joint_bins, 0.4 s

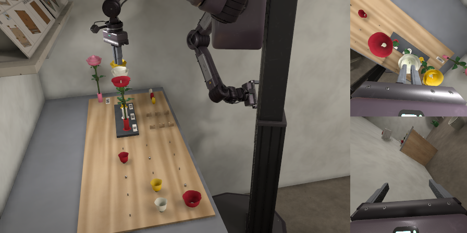R joints 37 14 -142 82 -79 14 -166, -102 -291 883, -82 -55 -18, -21 57 -79, 110. L joints 115 20 -117 93 -71 23 34, 509 85 1160, 1 0 -100, 80 -60 0, 10. Torso joints 901. Base. Camera 13 1258 1552, 20 -86 -46, -98 -21 -4

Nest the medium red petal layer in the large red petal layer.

128 128 128 128 128 128 128 255 144 176 120 177 125 119 124 24 128 128 128 128
